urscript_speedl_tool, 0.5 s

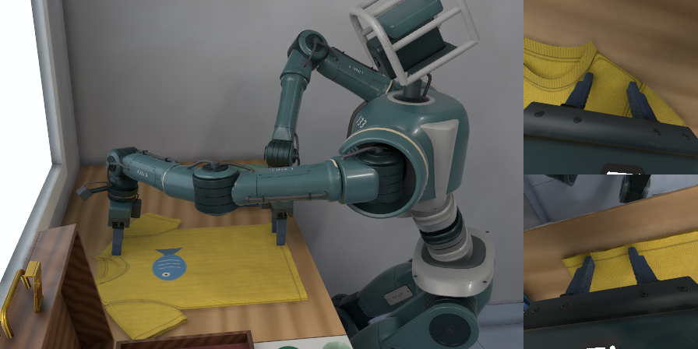R 56 700 1258, 1 100 0, 15 -1 -99, 54. L -323 700 1199, -15 99 -1, -15 -1 99, 54. Base. Camera 716, 1 40 92, 100 -2 0

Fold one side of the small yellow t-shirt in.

speedl(in_tool([0.000, 0.000, 0.007, 0.00, 0.00, 0.00]), a=5) # right
rq_move(129) # right
speedl(in_tool([0.000, 0.000, 0.001, 0.00, 0.00, 0.00]), a=5) # left
rq_move(129) # left
set_base([0.000, 0.000, 0.000])
